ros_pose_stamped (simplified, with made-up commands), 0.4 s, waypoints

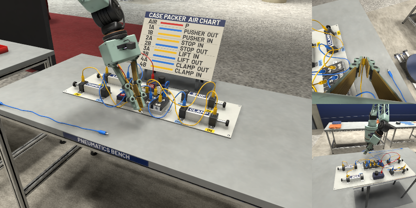R 857 -339 103, -15 -44 -89, -88 47 -8, 12. Camera 128 -725 567, 80 34 -49, 41 -91 3
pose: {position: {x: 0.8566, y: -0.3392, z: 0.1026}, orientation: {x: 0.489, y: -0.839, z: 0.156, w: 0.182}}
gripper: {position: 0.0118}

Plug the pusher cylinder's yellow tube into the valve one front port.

pose: {position: {x: 0.8730, y: -0.3288, z: 0.1298}, orientation: {x: 0.433, y: -0.899, z: 0.056, w: -0.018}}
gripper: {position: 0.0002}
